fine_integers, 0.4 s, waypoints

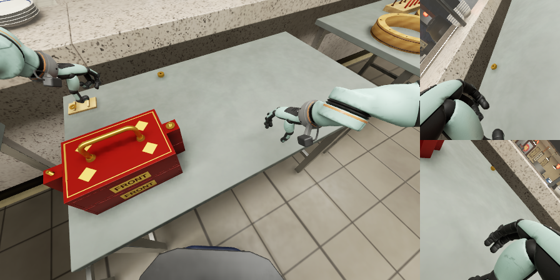R 511 -179 67, 0 0 -100, 85 53 0, 48, tips 13 9 105, 20 70 105, 5 69 105. L 571 362 144, 0 -1 -100, -98 20 -1, 21, tips 13 -16 91, 14 -63 92, 5 -37 62. Base. Camera 202 4 473, 56 3 -83, 4 -100 -1
51064,-17862,6667,15193,27489,65,4794,1293,889,10472,2022,6955,10510,522,6931,10536,57068,36218,14391,19834,-24279,193,2149,1346,-1563,9090,1389,-6290,9155,519,-3654,6192,0,0,0

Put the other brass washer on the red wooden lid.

51062,-17848,6668,15415,27380,112,4813,1307,1013,10467,1951,6932,10510,520,6950,10540,60997,46405,11591,23892,-20358,51,2153,1341,-1558,9088,1392,-6296,9151,520,-3655,6204,0,16,-4
